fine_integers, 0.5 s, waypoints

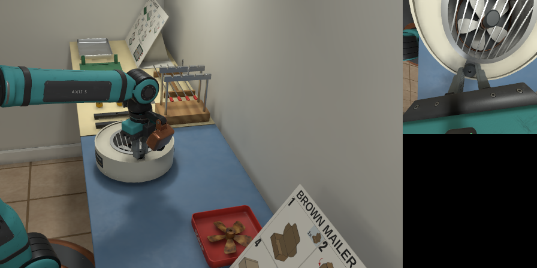R 351 231 108, 0 0 -100, 61 79 0, 26. Camera 504 -802 837, 2 85 -53, 100 2 8
35085,23060,10761,10133,29696,4,2617

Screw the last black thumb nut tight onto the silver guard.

34905,23065,10766,25610,18214,-8,1679
